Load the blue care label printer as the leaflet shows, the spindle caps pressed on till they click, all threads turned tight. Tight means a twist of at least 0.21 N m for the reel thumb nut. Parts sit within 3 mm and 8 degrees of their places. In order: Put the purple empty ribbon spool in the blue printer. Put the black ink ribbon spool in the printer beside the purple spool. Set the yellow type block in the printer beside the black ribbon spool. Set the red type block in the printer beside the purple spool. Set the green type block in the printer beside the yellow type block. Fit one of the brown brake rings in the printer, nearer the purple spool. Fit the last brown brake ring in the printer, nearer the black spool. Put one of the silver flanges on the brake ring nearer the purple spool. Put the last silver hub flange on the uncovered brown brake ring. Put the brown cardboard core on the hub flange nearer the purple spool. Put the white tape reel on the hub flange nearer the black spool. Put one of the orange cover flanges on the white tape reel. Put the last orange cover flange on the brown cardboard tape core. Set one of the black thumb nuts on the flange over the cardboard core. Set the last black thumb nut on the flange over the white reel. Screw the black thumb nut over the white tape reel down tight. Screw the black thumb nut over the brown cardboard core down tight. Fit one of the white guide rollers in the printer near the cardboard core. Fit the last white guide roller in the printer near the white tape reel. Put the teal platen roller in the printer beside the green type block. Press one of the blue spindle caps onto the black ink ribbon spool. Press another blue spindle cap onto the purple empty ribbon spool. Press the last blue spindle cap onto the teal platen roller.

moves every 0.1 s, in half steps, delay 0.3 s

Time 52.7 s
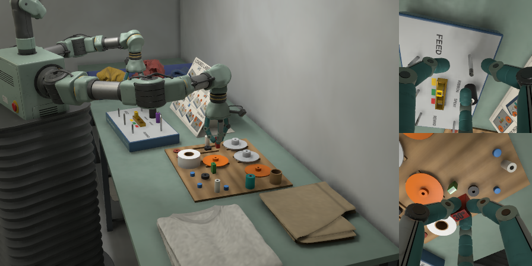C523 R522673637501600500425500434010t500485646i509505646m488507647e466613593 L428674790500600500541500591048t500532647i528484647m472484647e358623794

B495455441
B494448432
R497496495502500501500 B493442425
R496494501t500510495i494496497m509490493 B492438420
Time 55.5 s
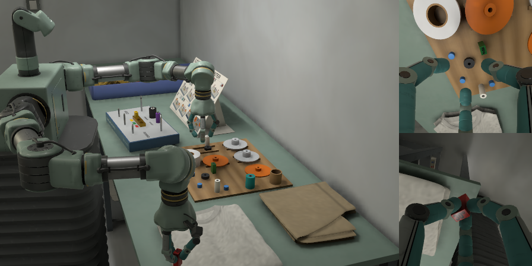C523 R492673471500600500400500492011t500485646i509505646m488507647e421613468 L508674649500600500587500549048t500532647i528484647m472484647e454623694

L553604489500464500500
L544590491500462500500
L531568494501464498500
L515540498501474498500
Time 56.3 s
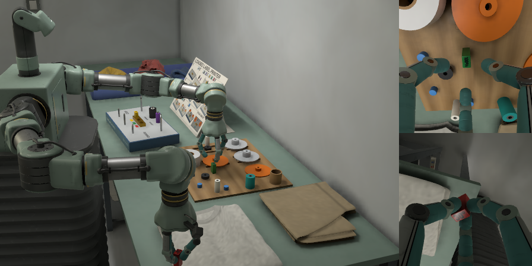C523 R492673471500600500400500492011t500485646i509505646m488507647e421613468 L519694646499600500571500571048t500532647i528484647m472484647e457635681

hold
hold
hold
L496496501
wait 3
L498510501t500495500i495503500m505503500
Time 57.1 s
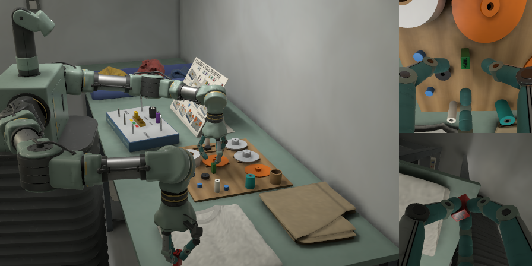C523 R492673471500600500400500492011t500485646i509505646m488507647e421613468 L519695646500600500569500572048t500532647i528484647m472484647e457635681

L498522501500498500500
L497534503t500495500m505503500
L495536503500496500500t500495500i495503500m505503500
L495534503t500495500i495503500m505503500
L495528503t500495500i495503500m505503500
L495520503t500495500i495503500m505503500
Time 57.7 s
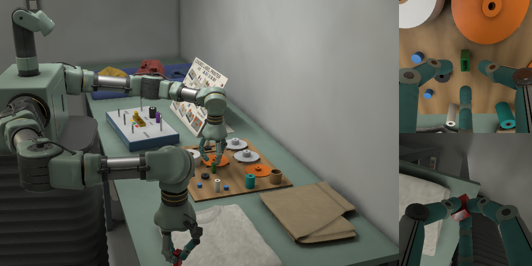C523 R492673471500600500400500492011t500485646i509505646m488507647e421613468 L519697646500600500568500573038t500527647i524486647m477487647e457637680

L497514503t500495500i495503500m505503500
L498506501t500495500i495503500m505503500
Lt500495500i495503500m505503500
Lt500495500i495503500m505503500
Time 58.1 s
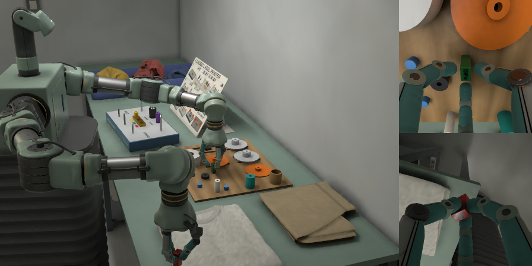C523 R492673471500600500400500492011t500485646i509505646m488507647e421613468 L519703646500600500567500574026t500521647i518490647m482490647e457640680

Lt500499500i499501500m505503500
Lt500498499i497502499m502501499
Lt500495497i493504496m506503496
Lt500491496i489507494m509505494
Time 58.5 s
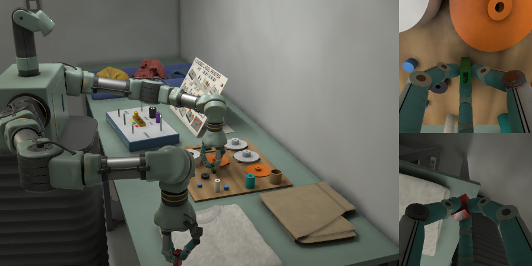C523 R492673471500600500400500492011t500485646i509505646m488507647e421613468 L519704646500600500568500574015t500516647i514492647m487493647e457641680

Lt500490495i487508492m511506493
Li488508493m510505495
Lt500491496m509505495
hold
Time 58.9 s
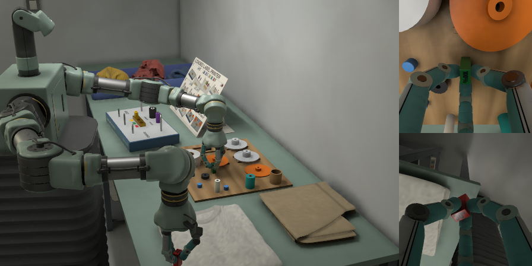C523 R492673471500600500400500492011t500485646i509505646m488507647e421613468 L519704646500600500568500574012t500515646i512492647m490494646e457641680

Li489509493
hold
hold
R495484536500494500500 L497484503499500498500
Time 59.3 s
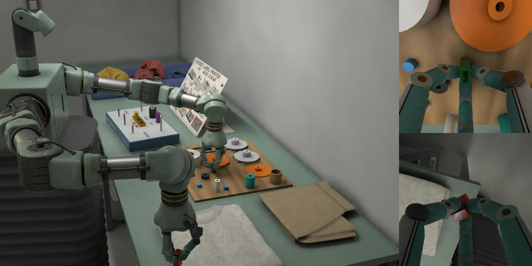C523 R492673471500600500400500492011t500485646i509505646m488507647e421613468 L519704646500600500568500574010t500514646i512492647m491495646e456641680

R493476573500488500500 L495466503i490510494
R492474614500482500500 L495434503
R491480634500480500500 L493408504
R490494636500478500500 L479390509500508500500
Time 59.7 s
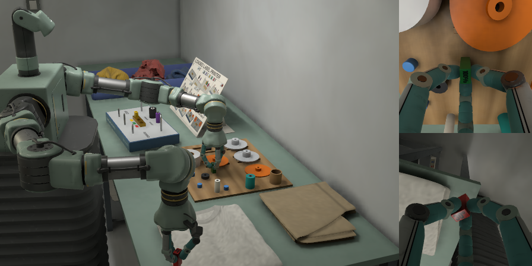C523 R492672472500600500400500491011t500485646i509505646m488507647e421613468 L519703646500600500568500574010t500514646i512492647m490495646e456641680

R492504624500480500500 L463382513500516500500
R493512595500480500500i497499499m507491495 L450390516500524500500e488442551
R494514567502480501500 L446404517500526500500i490510493m507504496e490452545
R496510538 L458434511499520502500
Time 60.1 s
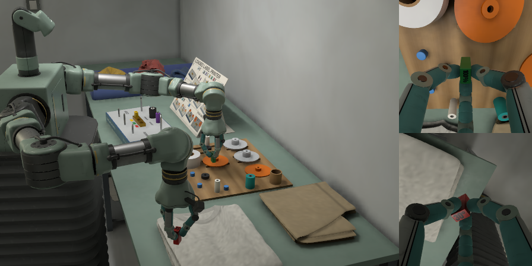C523 R491670492500600500402500480011t500485646i510505646m488507647e423612469 L518690647501600500569499573010t500515646i512493647m491495646e457634683

hold
L489484503499506502500
R497498503500498500500
R498498501
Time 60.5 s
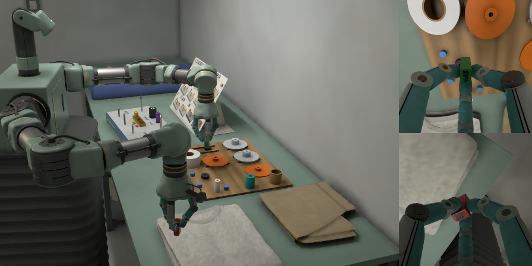C523 R491672502500600500404500471011t500485646i509506646m488507647e427612471 L511676649501600500577499564010t500515646i512493647m491495646e455626692

hold
hold
hold
R496496501
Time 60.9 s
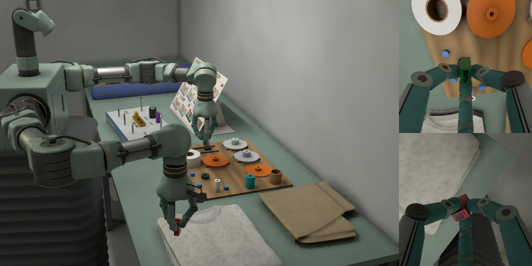C523 R491673502500600500405500470011t500485646i509506646m488507647e427612471 L510675649500600500578500562010t500515646i512493647m491495646e454625692

hold
Li490511493m506504497
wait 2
B500503504
B500512515
B499525531
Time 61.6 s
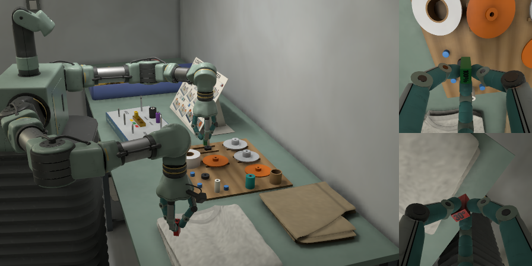C523 R491673502500600500405500470011t500485646i509506646m488507647e427612471 L510675649500600500578500562010t500515647i512493647m491495646e454625692

B498538547
B496549561
Li490511493m505503497 B495557571
B495561576
